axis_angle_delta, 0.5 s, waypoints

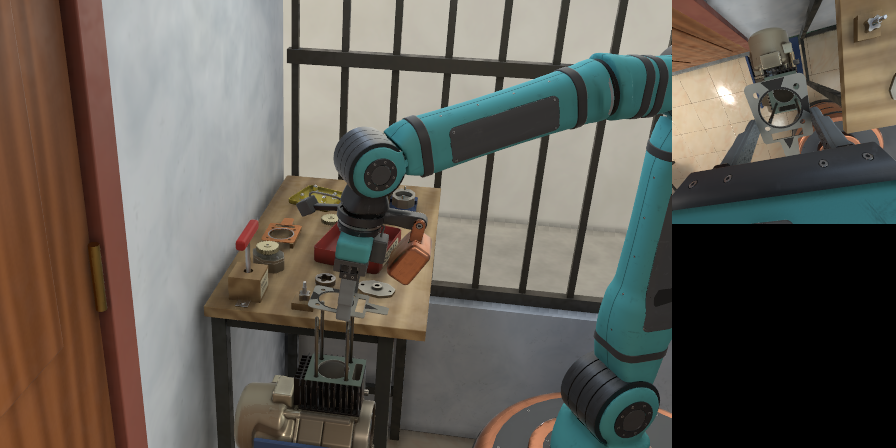R 564 156 130, 10 -1 -99, -16 -99 0, 71. Base. Camera 590 1138 712, 0 -91 -42, -100 -1 3

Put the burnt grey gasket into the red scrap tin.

position: -0.9 -11.9 0.2; rotation: 0.02 0.05 -1.00 29.6; gripper: 6.1
base: 0.0 0.0 0.0
